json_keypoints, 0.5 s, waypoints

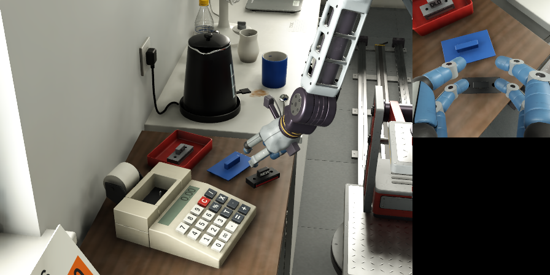R 418 -434 74, -46 -45 -76, -71 71 1, 40, tips 18 -28 147, 18 28 147, -18 28 147, -18 -28 147. Camera 1798 -296 943, -84 -17 -51, -18 98 -2
{"arm": {"points": [473.4, -379.2, 166.1, 439.6, -454.7, 74.2, 397.3, -412.5, 74.5], "thumb": [18.4, -28.2, 146.8], "index": [18.4, 27.6, 146.7], "middle": [-18.4, 27.9, 146.5], "ring": [-18.4, -27.6, 146.7]}}

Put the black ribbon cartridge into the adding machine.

{"arm": {"points": [474.2, -379.0, 137.9, 440.6, -454.6, 45.9, 398.0, -412.3, 46.3], "index": [18.4, 28.5, 146.3], "middle": [-18.4, 28.1, 146.2], "ring": [-18.4, -28.5, 146.3]}}
